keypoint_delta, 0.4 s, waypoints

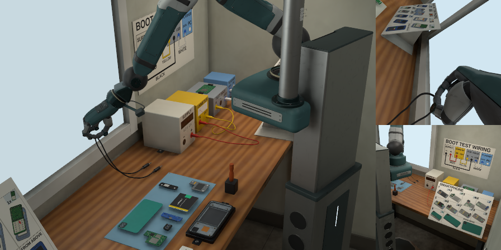R -318 701 1333, -23 95 22, -88 -10 -47, 0, tips 18 39 107, 19 50 107, 7 45 63. Base. Camera 1755, -2 45 89, 100 4 0

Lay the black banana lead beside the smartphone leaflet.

R572433604508500507505500514t502517488i503486490m500500500 B500500500
